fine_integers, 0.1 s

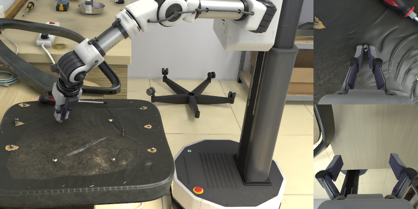R 680 -248 239, 0 0 -100, 0 -100 0, 96. L 713 451 107, 25 -34 -90, -86 -51 -5, 12. Camera 516 1561 767, -8 -87 -49, -100 6 5
67957,-24769,23929,31388,-16,-34,9600,71330,45142,10698,25165,-14522,5942,1181

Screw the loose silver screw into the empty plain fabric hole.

67953,-24774,23936,31398,-16,-15,9600,71299,45101,10768,25165,-14521,5942,795
